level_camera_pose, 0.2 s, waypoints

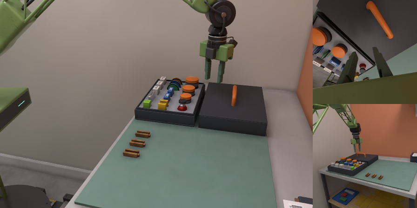R 208 372 952, -1 100 0, 73 1 -68, 42. Base. Camera 1332, 0 44 90, 100 1 0
R552593488499600500573501432042 B500500500

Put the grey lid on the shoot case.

R559593488500600500582500443042
